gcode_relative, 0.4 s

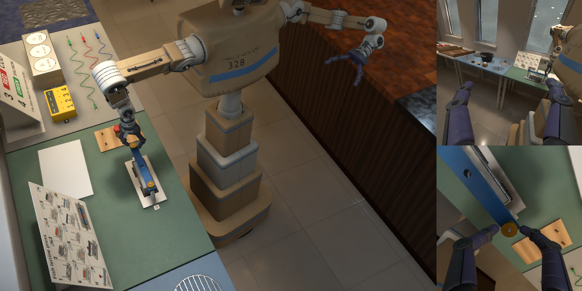R -38 -510 146, 0 0 -100, -74 -67 0, 36, tips 0 -27 146, 0 26 147. L 348 301 449, 17 -97 -14, -96 -20 19, 126, tips 0 75 146, 0 -74 147. Base. Camera 1051 -881 1528, -49 38 -78, 59 81 3

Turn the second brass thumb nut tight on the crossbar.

T1 G91 G1 X0.3 Y0.0 Z0.1 A-0.1 B-0.3 C13.2 S36.9
